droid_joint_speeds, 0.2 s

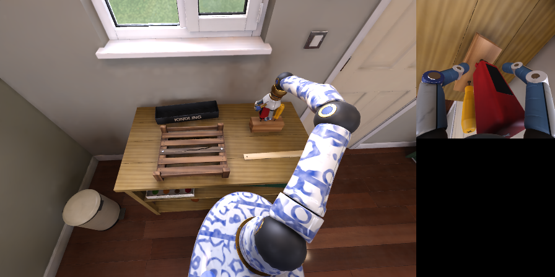R joints 27 62 43 66 -42 54 3, 704 -46 148, 22 5 -97, 95 21 22, 69, tips 0 -42 147, 37 21 146, -37 21 147. Torso joints 577. Base. Camera 11 163 810, 57 10 -82, 17 -99 0

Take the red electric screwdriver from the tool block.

[-0.49, 0.48, -0.10, -1.21, 0.12, 1.10, -0.35, 0.51, 0.000, 0.000, 0.000, 0.000, 0.000, 0.000, 0.000, 0.000, 0.000, 0.000, 0.000, 0.000, 0.00]
